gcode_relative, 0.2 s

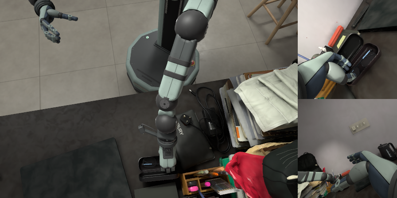R 527 -76 321, -19 98 -5, 93 20 30, 81, tips 13 -10 103, 18 89 104, 3 90 105, -11 90 102. L 659 404 38, -3 4 -100, -79 -62 0, 21, tips 12 -22 104, 18 -57 105, 3 -54 105, -11 -53 102. Camera 782 417 937, -30 -21 -93, -57 82 0

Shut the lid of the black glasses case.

T2 G91 G1 X-0.4 Y-1.1 Z0.1 A0.0 B0.0 C0.0 S36.8
T2 M100 (thumb) -0.4 4.0 0.4
T2 M100 (index) 0.0 -2.8 0.1
T2 M100 (middle) 0.0 -5.2 -0.3
T2 M100 (ring) 0.1 -6.4 -0.3
